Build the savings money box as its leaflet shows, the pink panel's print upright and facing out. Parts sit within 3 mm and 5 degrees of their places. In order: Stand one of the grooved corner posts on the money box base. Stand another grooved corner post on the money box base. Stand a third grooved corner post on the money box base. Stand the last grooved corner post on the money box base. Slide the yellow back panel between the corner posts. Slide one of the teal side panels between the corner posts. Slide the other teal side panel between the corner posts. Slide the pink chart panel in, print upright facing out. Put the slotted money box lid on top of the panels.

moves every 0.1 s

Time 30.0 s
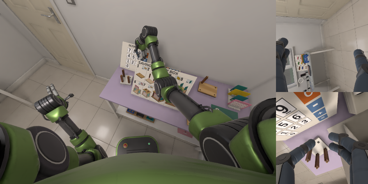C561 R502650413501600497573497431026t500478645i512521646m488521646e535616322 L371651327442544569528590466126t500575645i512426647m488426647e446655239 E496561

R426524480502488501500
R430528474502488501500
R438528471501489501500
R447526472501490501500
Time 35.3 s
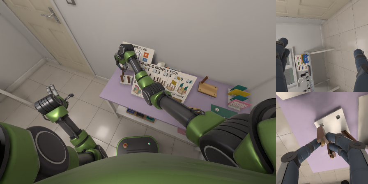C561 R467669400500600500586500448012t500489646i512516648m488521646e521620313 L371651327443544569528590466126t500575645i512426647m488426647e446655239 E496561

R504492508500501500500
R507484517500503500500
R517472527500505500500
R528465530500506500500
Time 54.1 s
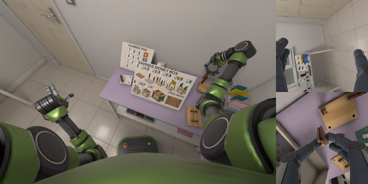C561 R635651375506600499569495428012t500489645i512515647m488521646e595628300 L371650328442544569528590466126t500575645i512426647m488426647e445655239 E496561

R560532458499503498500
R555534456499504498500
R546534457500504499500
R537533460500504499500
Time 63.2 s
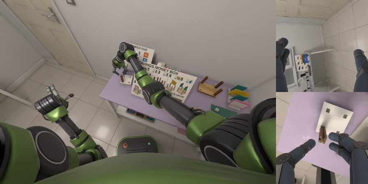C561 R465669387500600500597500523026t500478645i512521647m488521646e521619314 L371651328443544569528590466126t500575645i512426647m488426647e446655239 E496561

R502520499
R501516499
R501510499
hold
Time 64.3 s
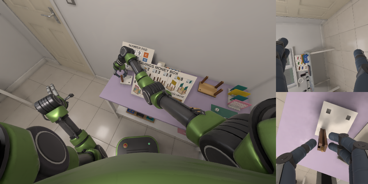C561 R465675387500600500598500522022t500481646i512521647m488519647e521619314 L371651327443544569528590466126t500575645i512426647m488426647e446655239 E496561

Rt500506499m500494499
Rm500494499
Rm500495499
Rt500503500m500495499
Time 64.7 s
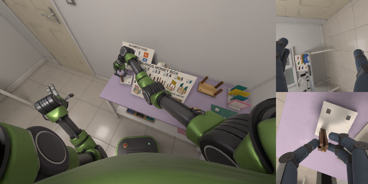C561 R465675387500600500598500522015t500486645i512521647m488514646e521619314 L371651327443544569528590466126t500575645i512426647m488426647e446655239 E496561

Rt500504500m500494499
Rt500505500
Rt500506499
Rt500507498
Rt500507497
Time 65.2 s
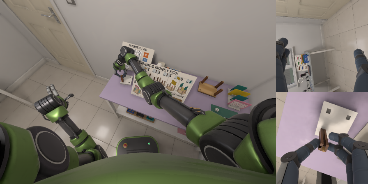C561 R465675387500600500598500522013t500488646i512521647m488514647e521619314 L371651328443544569528590466126t500575645i512426647m488426647e446655239 E496561

hold
hold
R501496499
R501492499
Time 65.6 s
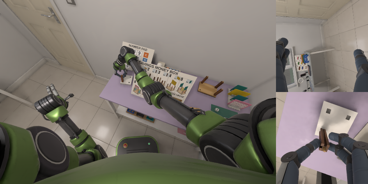C561 R465675387500600500598500522012t500489646i512521647m488515648e521619314 L371651328443544569528590466126t500575645i512426647m488426647e446655239 E496561

R501487499
R501485499
R501484499
R501486499
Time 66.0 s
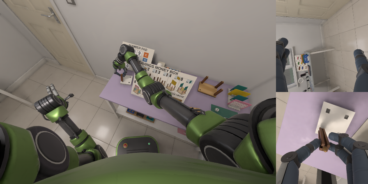C561 R465671387500600500598500522012t500489646i512521647m488516648e521619314 L371651327443544569528590466126t500575645i512426647m488426647e446655239 E496561

R501490499
hold
hold
hold
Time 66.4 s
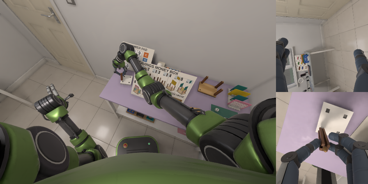C561 R465669387500600500598500522012t500489645i512521647m488516648e521619314 L371651327443544569528590466126t500575645i512426647m488426647e446655239 E496561

R508493506500501500500
R515486515500503500500
R526478527500506500500
R533473536500508500500
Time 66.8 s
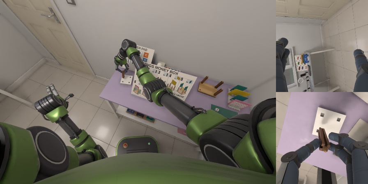C561 R470665393500600500598500518012t500489645i512521647m488516648e522617317 L371651328443544569528590466126t500575645i512426647m488426647e446655239 E496561

R541468544500510500500
R548464548500511500500
R557462546500512500500
R564462538501512500500
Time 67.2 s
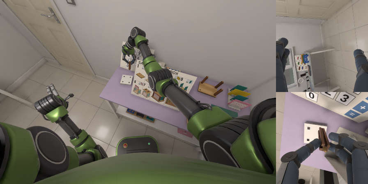C561 R485653408500600499600500506012t500489645i512521647m488516648e528607326 L371651327443544569528590466126t500575645i512426647m488426647e446655239 E496561

R571464527501512500500
R576466516500513500500
R579469506500513500500
R581472498500513500500
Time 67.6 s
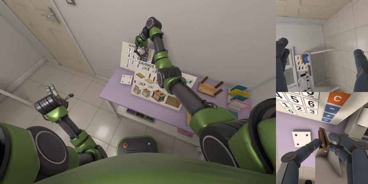C561 R509643414499600500600501492012t500489645i512521647m488516648e539606329 L371651327443544569528590466126t500575645i512426647m488426647e446655238 E496561

R581475491500515499500
R582476487499518499500
R581479483499522498500
R582483480498524498500
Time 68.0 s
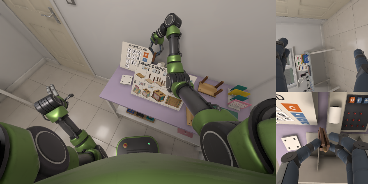C561 R536635410500600499596500471012t500489645i512521647m488516648e552613326 L371651327443544569528590466126t500575645i512426647m488426647e446655239 E496561

R581487478498526498500
R582492476498528499500
R581497474498529499500
R581502472497530499500
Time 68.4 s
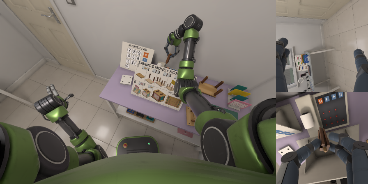C561 R562633402501600497582498443012t500489645i512521647m488516648e564620321 L371651327443544569528590466126t500575645i512426647m488426647e446655239 E496561

R579507470497531499500
R578511469497531499500
R576516467497531499500
R575519466498531499500
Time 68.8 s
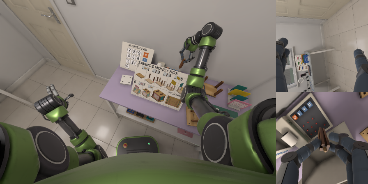C561 R587637393499600494558495418012t500489645i512521647m488516648e574626313 L371651327443544569528590466126t500575645i512426647m488426647e445655239 E496561

R573523465498531499500
R572527464498530499500
R570532465498529500500
R568537465498527500500
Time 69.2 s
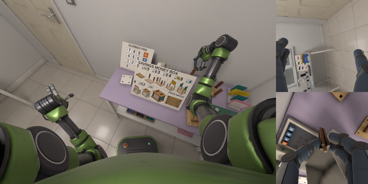C561 R611646381497600492527493404012t500489645i512521647m488516648e582632304 L371650328443544569528590466126t500575645i512426647m488426647e445655239 E496561

R564542465498525500500
R560545466498522500500
R552546469499517500500
R544544473500513499500
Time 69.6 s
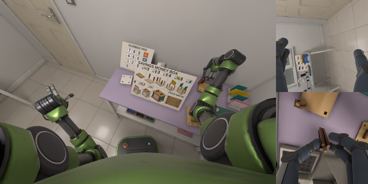C561 R630661371494599491504491400012t500489645i512521647m488516648e586636295 L371650328442544569528590466126t500575645i512426647m488426647e445655239 E496561

R534538478500509499500
R525530483500506499500
R514518490
hold
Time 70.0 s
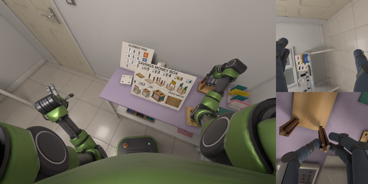C561 R638671366494599492497491400012t500489645i512521647m488516648e588638290 L371650328442544569528590466126t500575645i512426647m488426647e445655239 E496561

R501502498
hold
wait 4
R498498499
hold
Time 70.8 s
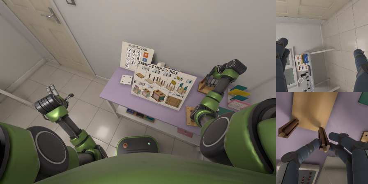C561 R638671366494599492497491400012t500489645i512521647m488516648e588638289 L371650328442544569528590466126t500575645i512426647m488426647e445655239 E496561

hold
hold
R499499499
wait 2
R499501499
R499502500
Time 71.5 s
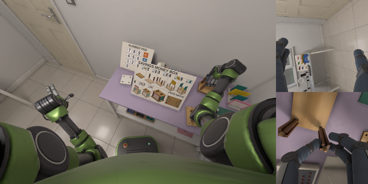C561 R638671366494599492497491400012t500489645i512521647m488516648e588639289 L371650328442544569528590466126t500575645i512426647m488426647e445655239 E496561

R499504500500501500500
R499504500
R500505499
R500506499
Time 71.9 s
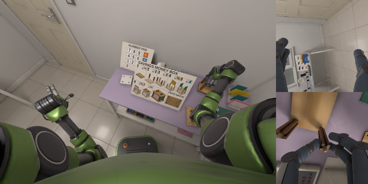C561 R638673366494599491496491400012t500489645i512521647m488516648e587639289 L371650328442544569528590466126t500575645i512426647m488426647e445655239 E496561

R500506499
R499506499
R499506499
R499506499
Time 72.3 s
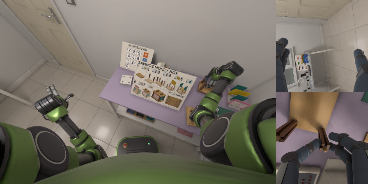C561 R638675366494599491496491400012t500489645i512521647m488516648e587639289 L371650328442544569528590466126t500575645i512426647m488426647e445655239 E496561

hold
hold
hold
E498499
E481487
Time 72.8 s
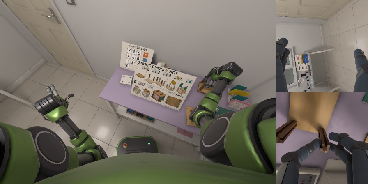C561 R638676366494599492496491400012t500490645i512521647m488516648e587639289 L371651328442544569528590466126t500575645i512426647m488426647e445655239 E496561

E452467
E419445
E398430
E398430
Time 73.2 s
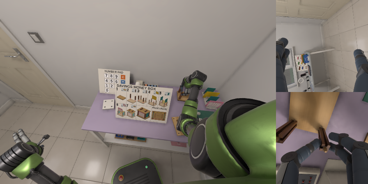C551 R599680394497599490522491403012t500490645i512521647m488516648e570643306 L351655289427544552536590474126t500575645i512426647m488426647e445659222 E478548

R500500499 E419445
hold
hold
hold
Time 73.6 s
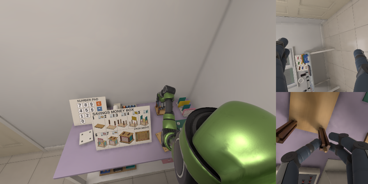C540 R552685414499599490547491412012t500490645i512521647m488516648e548649321 L342660244415544530542590485126t500575645i512426647m488426647e451664206 E465540

hold
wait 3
Rt500499500m500496499
Rt500499500m500499500
Rt500499500i500502500m500501500
